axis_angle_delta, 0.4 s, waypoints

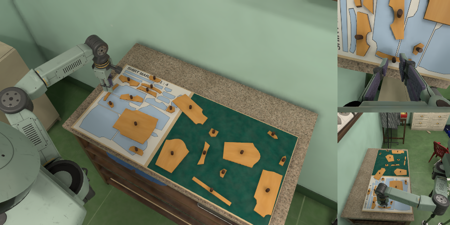R 681 297 63, 0 0 -100, -94 -35 0, 28. Base. Camera 209 -412 1042, 44 33 -84, 59 -81 -2

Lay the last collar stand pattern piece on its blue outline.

position: 0.0 -0.1 -2.3; rotation: -0.12 0.77 -0.63 0.1
base: 0.0 0.0 0.0
